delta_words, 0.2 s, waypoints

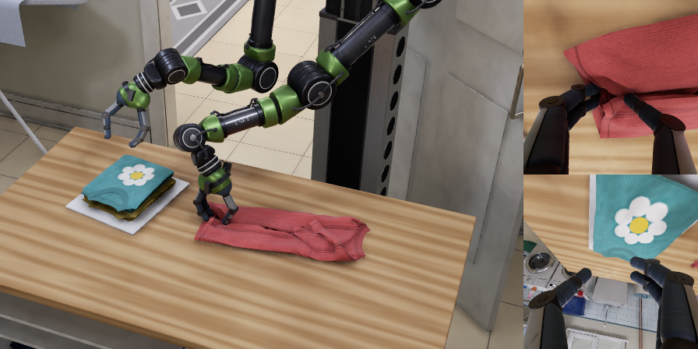R -367 1136 1754, -30 81 -51, 95 22 -21, 54, tips 0 -36 145, 12 35 146, -12 35 147. L -107 1274 1590, 0 100 -1, 88 -1 -47, 34, tips 0 27 145, 12 -24 147, -12 -24 147. Base. Camera 1293, 1 58 81, 100 -1 0

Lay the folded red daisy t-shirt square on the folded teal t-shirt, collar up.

R right 0 open 1t500500500i500500500m500500500 L right 3 down 4 tipaway 0 close 8t500496500i500505500m500505500 B500500500
